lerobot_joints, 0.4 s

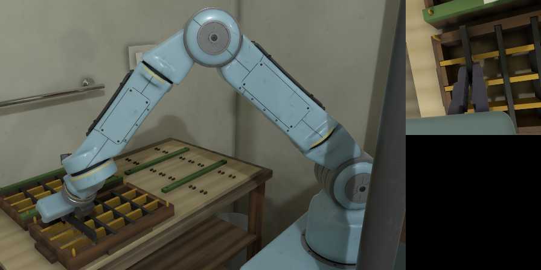R joints -45 40 6 101 -83 38 -79, 518 400 74, 61 1 -79, 1 -100 0, 7. Torso joints 520. Base. Camera -173 700 500, 64 -69 -33, -73 -68 -1
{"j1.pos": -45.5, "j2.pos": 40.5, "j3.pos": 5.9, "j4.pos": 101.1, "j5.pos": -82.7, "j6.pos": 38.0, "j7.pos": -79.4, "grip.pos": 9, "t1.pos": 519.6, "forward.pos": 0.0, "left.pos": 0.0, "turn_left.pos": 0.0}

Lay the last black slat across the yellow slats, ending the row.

{"j1.pos": -44.0, "j2.pos": 41.4, "j3.pos": 7.3, "j4.pos": 100.2, "j5.pos": -80.2, "j6.pos": 37.6, "j7.pos": -82.3, "grip.pos": 0, "t1.pos": 519.6, "forward.pos": 0.0, "left.pos": 0.2, "turn_left.pos": 0.0}
